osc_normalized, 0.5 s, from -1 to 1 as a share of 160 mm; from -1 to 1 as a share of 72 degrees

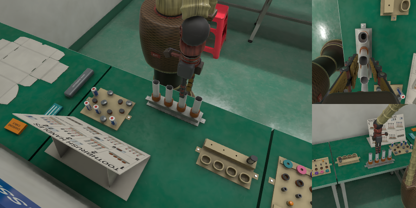R 439 281 177, -1 0 -100, 100 7 -1, 32. Base. Camera 895 424 787, -47 -29 -84, -50 86 -2

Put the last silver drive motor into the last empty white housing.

[0.056, 0.210, 0.175, 0.000, 0.000, 0.000, 0.52, 0.000, 0.000, 0.000]
